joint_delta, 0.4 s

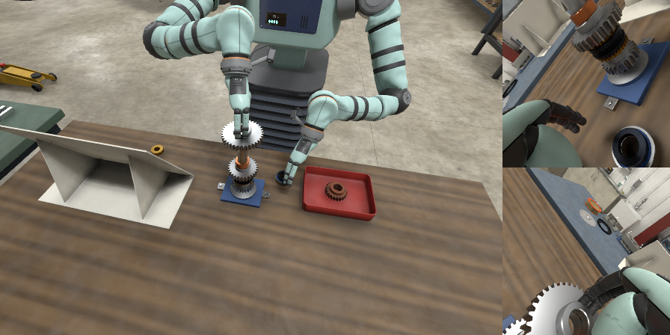R joints 70 31 -48 100 78 -108 88, 528 -19 256, 0 0 -100, 96 26 0, 36, tips 13 15 105, 18 64 105, 4 63 105. L joints 28 33 -39 112 45 -90 66, 455 118 58, 0 -1 -100, -97 26 0, 81, tips 13 11 103, 18 -89 104, 3 -90 105. Torso joints 297. Base. Camera 950 115 625, -63 -17 -76, -27 96 1

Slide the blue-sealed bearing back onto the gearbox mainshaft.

R494501498503493504498486t503536486i499475492m500488496 L501486492494487497506496t500490501i500509501m500505500 B500500500
